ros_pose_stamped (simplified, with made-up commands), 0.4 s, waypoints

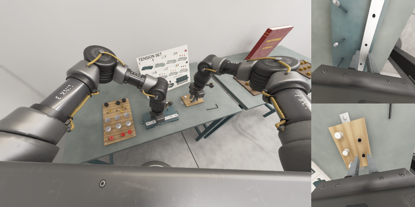R 603 -253 49, 0 0 -100, -94 -33 0, 23. L 427 -1 36, 0 0 -100, -94 -34 0, 21. Base. Camera 123 2 646, 59 2 -81, 3 -100 0
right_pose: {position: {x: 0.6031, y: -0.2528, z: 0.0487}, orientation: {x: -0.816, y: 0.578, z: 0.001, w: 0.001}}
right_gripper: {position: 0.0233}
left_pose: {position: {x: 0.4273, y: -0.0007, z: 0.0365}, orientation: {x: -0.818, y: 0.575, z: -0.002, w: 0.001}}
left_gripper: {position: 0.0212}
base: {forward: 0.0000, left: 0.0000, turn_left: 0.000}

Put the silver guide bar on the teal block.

right_pose: {position: {x: 0.6011, y: -0.2512, z: 0.0272}, orientation: {x: -0.816, y: 0.577, z: 0.001, w: 0.001}}
left_pose: {position: {x: 0.4236, y: 0.0006, z: 0.0312}, orientation: {x: -0.813, y: 0.582, z: -0.015, w: -0.011}}
left_gripper: {position: 0.0002}
base: {forward: 0.0001, left: 0.0000, turn_left: 0.000}
